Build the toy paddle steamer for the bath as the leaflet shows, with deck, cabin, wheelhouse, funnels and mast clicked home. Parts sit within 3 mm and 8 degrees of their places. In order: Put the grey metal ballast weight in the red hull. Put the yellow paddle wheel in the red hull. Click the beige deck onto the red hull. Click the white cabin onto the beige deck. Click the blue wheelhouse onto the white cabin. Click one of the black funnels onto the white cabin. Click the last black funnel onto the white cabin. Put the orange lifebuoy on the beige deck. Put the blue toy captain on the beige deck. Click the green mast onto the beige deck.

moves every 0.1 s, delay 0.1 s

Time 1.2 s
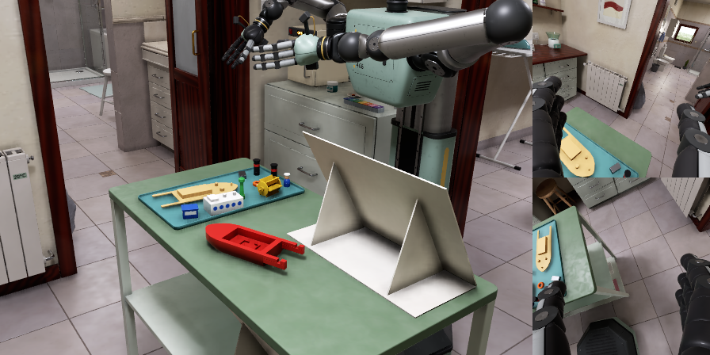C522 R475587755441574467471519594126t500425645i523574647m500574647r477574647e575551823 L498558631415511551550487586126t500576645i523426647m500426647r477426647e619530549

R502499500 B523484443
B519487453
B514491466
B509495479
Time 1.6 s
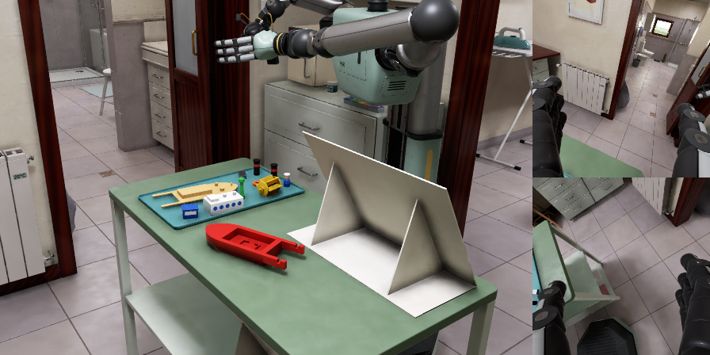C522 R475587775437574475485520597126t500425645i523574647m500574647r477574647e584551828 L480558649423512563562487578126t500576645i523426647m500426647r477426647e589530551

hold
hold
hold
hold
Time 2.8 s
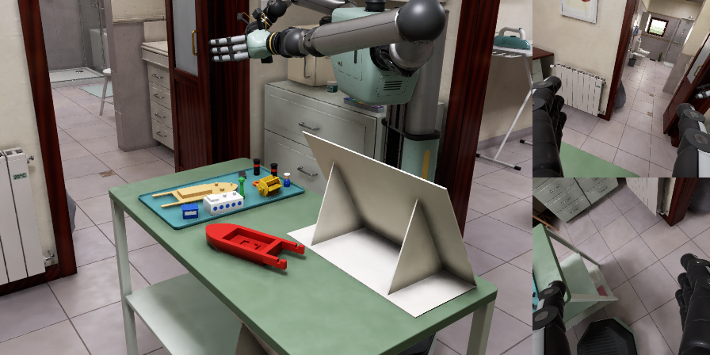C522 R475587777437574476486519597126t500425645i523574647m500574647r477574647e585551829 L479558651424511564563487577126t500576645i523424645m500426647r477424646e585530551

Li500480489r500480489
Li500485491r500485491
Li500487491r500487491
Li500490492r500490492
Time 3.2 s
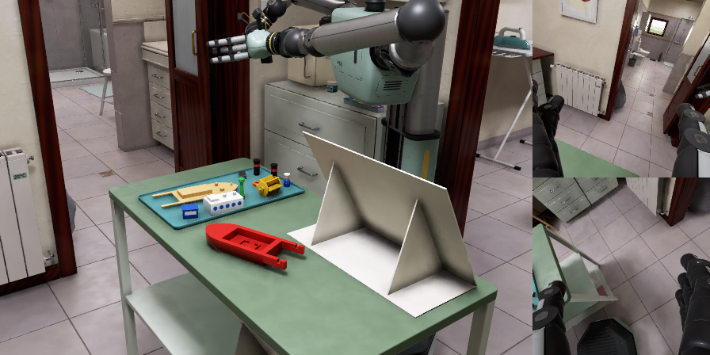C522 R475587777437574476486519597126t500425645i523574647m500574647r477574647e585551829 L479558651424511564563487577126t500576645i523404635m500426647r477404635e585530551

hold
hold
L501503500502500497500t500496500i500499499m500504500r500499499
L502510500504499493500t500493500m500507500e498508497
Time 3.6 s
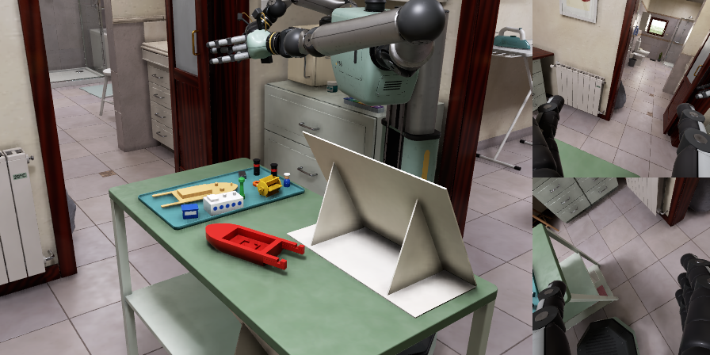C522 R475587777437574476486519597126t500425645i523574647m500574647r477574647e585551829 L479559651424512564562485577126t500575645i523397629m500427647r477397629e585530551

L503516500507498487500t500490500m500510500e497515496
L503520499510497482500t500489500m500510500e497515496
L503522499512495478500t500490500m500511500e495512498
L502524499514494476500t500492500m500511500
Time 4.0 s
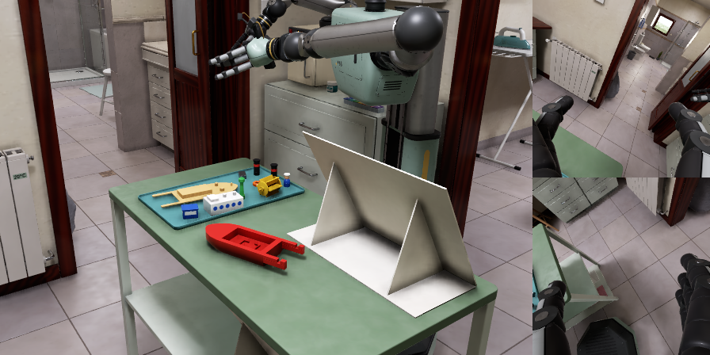C522 R475587777437574476486519597126t500425645i523574647m500574647r477574647e585551829 L480567651425522563552460576106t500563646i523398629m500439647r477398629e584536549

L503525500515492474500t500494500m500511500
L503523500515491473500t500495500m500511500
L503521501514490474500t500494499m500511500
L502521501514489474500t500493499m500511500e488488506
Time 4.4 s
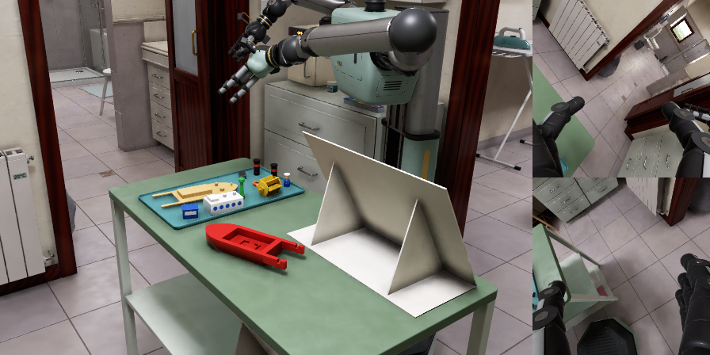C522 R475587777437574476486519597126t500425645i523574647m500574647r477574647e585551829 L480578651429537560520429568086t500556646i523398629m500453647r477398629e580535550

L502521500513488474500t500492499m500511500e487486508
L502520500513487474500t500491500m500505500e486487508
L502519500513485475500t500491500m500505500e485489509
L502519500512484476500t500491500m500504500
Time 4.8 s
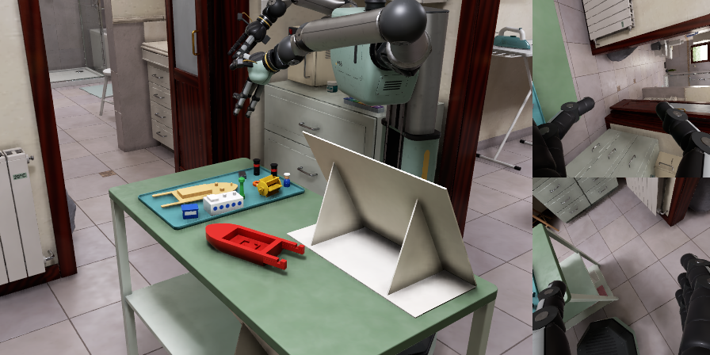C522 R475587777437574476486519597126t500425645i523574647m500574647r477574647e585551829 L481588651435552555477418552069t500548645i523398629m500461647r477398629e574530554

L502519500512483476500t500491500
L502518501511483476500t500491500
L502518500510482476500t500494500i500502502m500513498r500502502
L502518500510480477500t500499500i500499500m500501500r500499500e481489513
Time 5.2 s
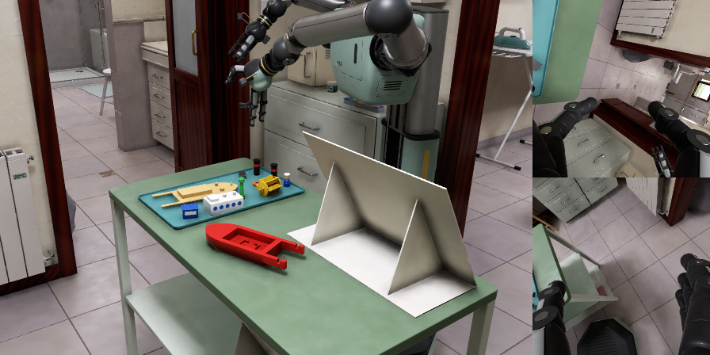C522 R475587777437574476486519597126t500425645i523574647m500574647r477574647e585551829 L482596651443566549438426528054t500539645i523398629m500467647r477398629e567527558

L502518500509479478500t500498500e481489514
L502518500509479478500e480492515
L502518500508478479500m500497500
L502518500507477479500
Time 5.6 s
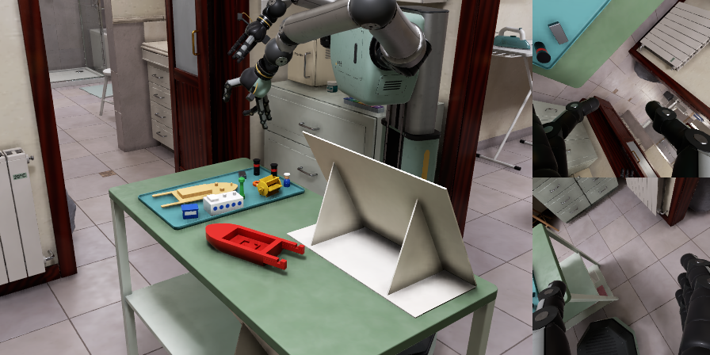C522 R475587777437574476486519597126t500425645i523574647m500574647r477574647e585551829 L482605651452578541414450495054t500537645i523398630m500466647r477398630e559523563

L501518500506476480500
L502519500506475481500
L502519500505474482500e478498519
L502519500504474482500
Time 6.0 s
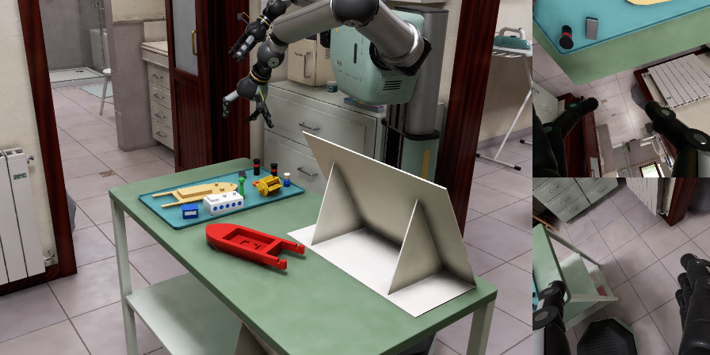C522 R475587777437574476486519597126t500425645i523574647m500574647r477574647e585551829 L482614651462587532412477458054t500537645i523398630m500465647r477398630e550523570

L502519500503474483500
L502520500502473483500
L501521500501473484500
L501521500500472485500e478506520
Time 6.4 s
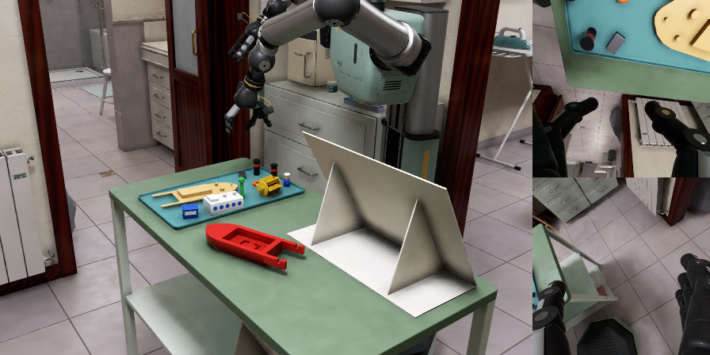C522 R475587777437574476486519597126t500425645i523574647m500574647r477574647e585551829 L483623651475594522433499426054t500537645i523398630m500465647r477398630e540525578

L502522500500471486500e479507521
L502523500499471487500
L502524500498472488500
L501525500497471488500
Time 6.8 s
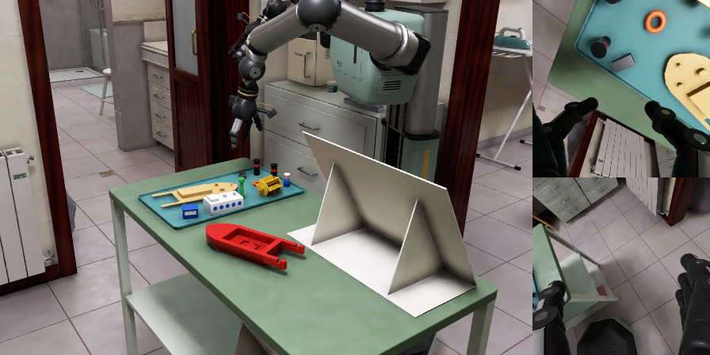C522 R475587777437574476486519597126t500425645i523574647m500574647r477574647e585551829 L483633651487598512471508405054t500537645i523398630m500465647r477398630e531529586

L501525500496472489500
L502524500495476491500
L502521500496481494500
L502517500497485496500
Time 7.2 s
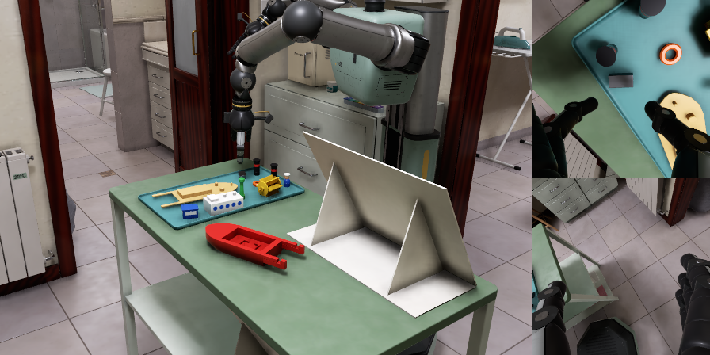C522 R475587777437574476486519597126t500425645i523574647m500574647r477574647e585551829 L484643651498600503508503400054t500537645i523398630m500465647r477398630e524537594

L501510499498491497500e494505509
L501504499499496499500
hold
hold
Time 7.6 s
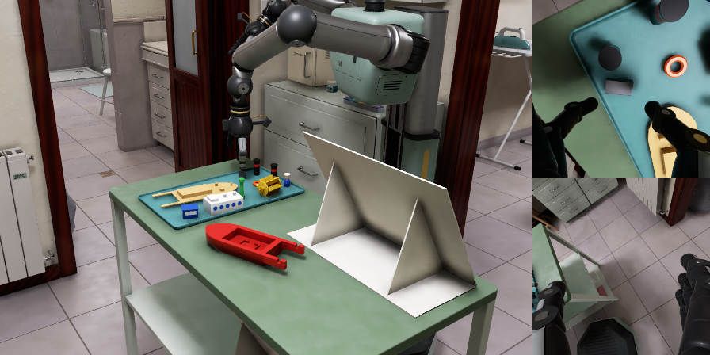C522 R475587777437574476486519597126t500425645i523574647m500574647r477574647e585551828 L484646651500600501517501401054t500537645i523398630m500465647r477398630e522539597

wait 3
L502498499
hold
hold
L502501499
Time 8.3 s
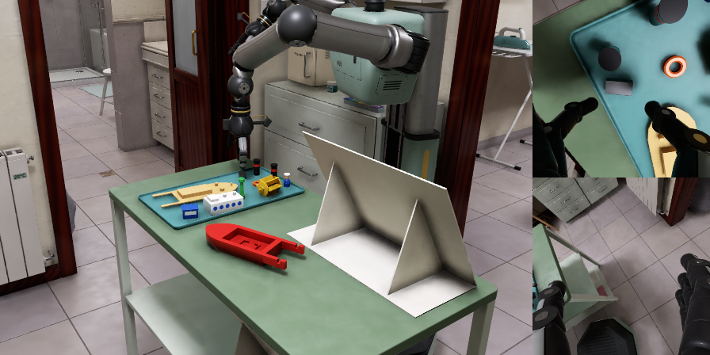C522 R475587777437574476486519597126t500425645i523574647m500574647r477574647e585551829 L484646651500600501516501401054t500537645i523398630m500465647r477398630e522538597

L503506500500501500500
L504511500
L504512500500501500500
L503511500500501500500
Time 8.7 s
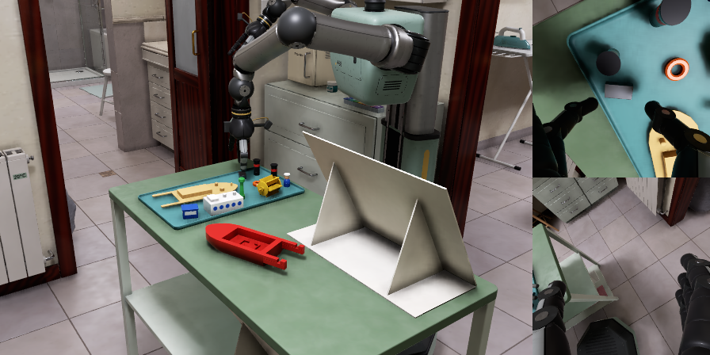C522 R475587777437574476486519597126t500425645i523574647m500574647r477574647e585551829 L485649651500600501516501401054t500537645i523398630m500465647r477398630e522541597

L502509500
L502507500
L501505499
L501503499
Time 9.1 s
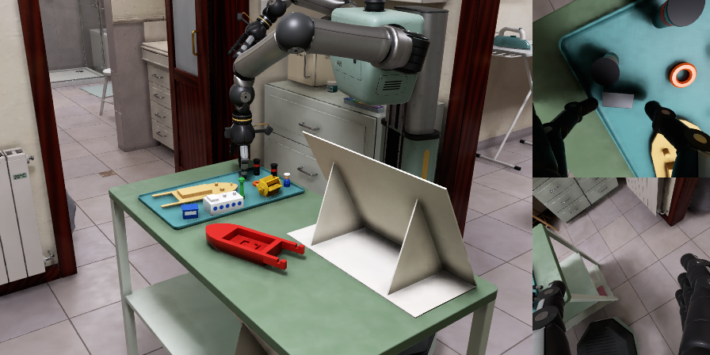C522 R475587777437574476486519597126t500425645i523574647m500574647r477574647e585551829 L485653651500600501515501401054t500537645i523398630m500465647r477398630e521543597

L502501497
L502500495
L502500492
L503499491
